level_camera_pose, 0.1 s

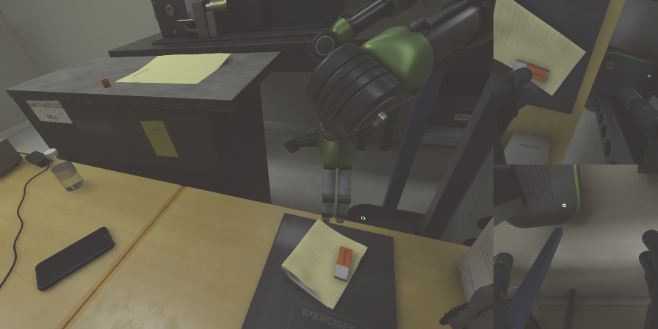R 286 404 745, 13 99 3, -90 10 43, 126, tips 0 -75 146, 12 74 147, -12 74 147. L 116 339 330, 0 100 -1, 21 1 98, 87, tips 0 53 146, 12 -51 147, -12 -52 147. Camera 1219, -8 60 79, 99 13 0
R571601436513599503410510543126t500500500i500500500m500500500 L529585332500600499521501598087t500500500i500500500m500500500

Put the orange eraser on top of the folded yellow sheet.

L529582341500600500513500599089t500501500i500499500m500499500
